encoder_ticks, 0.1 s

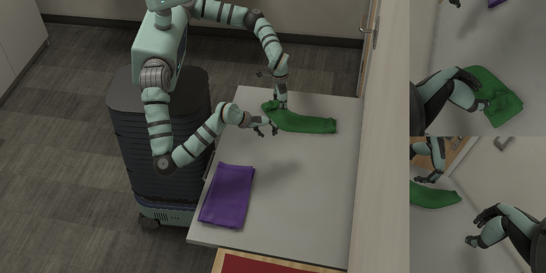R joints 15 50 -3 132 57 -82 52, 484 -271 899, 29 7 -95, 94 19 30, 31, tips 13 18 105, 18 61 105, 3 61 105. L joints 85 21 -68 76 101 -93 40, 504 -50 851, -21 35 -91, -48 78 41, 30, tips 13 -18 104, 18 -60 105, 3 -61 105. Torso joints 202. Base. Camera 612 -1603 2320, -19 66 -73, 98 17 -10
2224,2617,2018,3552,2702,1115,2642,31,13,18,105,18,61,105,3,61,105,3017,2289,1277,2916,3192,993,2504,30,13,-18,104,18,-60,105,3,-61,105,202,0,0,2048

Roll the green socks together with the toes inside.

2222,2616,2017,3551,2700,1117,2639,30,13,18,105,18,61,105,3,61,105,2929,2400,1342,3122,3053,1101,2533,30,13,-18,104,18,-61,105,4,-61,105,203,0,0,2048
